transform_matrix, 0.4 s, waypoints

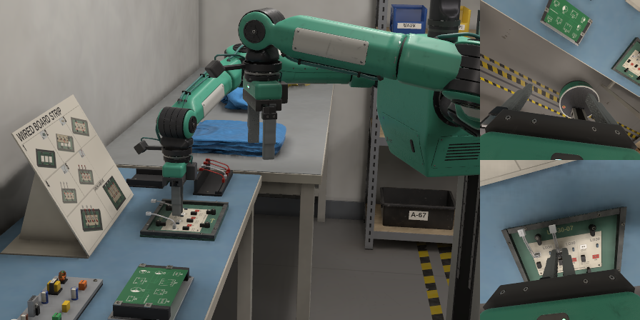R 685 -14 34, 0 1 -100, -32 -95 -1, 10. L 582 387 290, 0 0 -100, 0 -100 0, 110. Base. Camera 907 1763 653, -20 -94 -27, -98 20 1
right matrix: 0.947 -0.320 0.002 0.685 -0.320 -0.947 0.005 -0.014 0.000 -0.006 -1.000 0.034; gripper: 0.010
left matrix: 1.000 0.001 -0.002 0.582 0.001 -1.000 -0.001 0.387 -0.002 0.001 -1.000 0.290; gripper: 0.110
base: 0.000 0.000 0.000

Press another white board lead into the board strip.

right matrix: 0.947 -0.320 0.002 0.685 -0.320 -0.947 0.004 -0.013 0.001 -0.005 -1.000 0.029; gripper: 0.000
left matrix: 1.000 0.001 -0.001 0.582 0.001 -1.000 0.000 0.388 -0.001 0.000 -1.000 0.290
